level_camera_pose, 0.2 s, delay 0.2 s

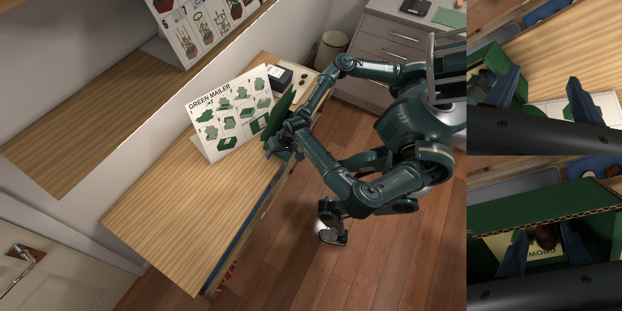R 241 985 680, -13 99 9, -57 0 -82, 41. L 170 870 554, -15 98 11, -95 -11 -28, 60. Base. Camera 1863, 0 85 53, 100 0 0
R560746420487599509443500418041 L542718389485598511405489472060 B500500500

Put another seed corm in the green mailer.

R565724425487599508443500418041
